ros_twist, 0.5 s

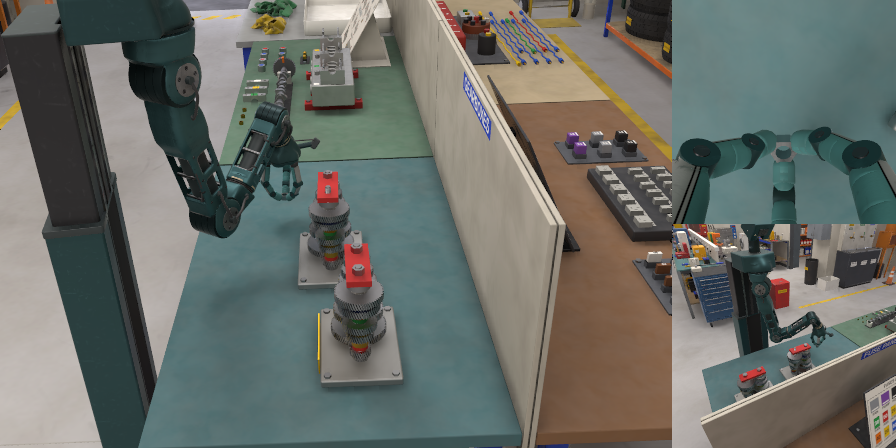R 300 296 66, 0 0 -100, -27 -96 0, 14, tips 0 -15 152, 13 7 152, -13 8 152. Base. Camera 201 -1336 914, 12 86 -50, 99 -16 -4

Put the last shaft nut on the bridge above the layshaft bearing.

twist: {linear: {x: 0.000, y: 0.000, z: 0.102}, angular: {x: 0.00, y: 0.00, z: 0.00}}
gripper: {position: 0.000}
thumb: {thumb_x: 0.000, thumb_y: 0.000, thumb_z: 0.000}
index: {index_x: 0.000, index_y: 0.000, index_z: 0.000}
middle: {middle_x: 0.000, middle_y: 0.000, middle_z: 0.000}
cmd_vel: {linear: {x: 0.000, y: 0.000}, angular: {z: 0.000}}
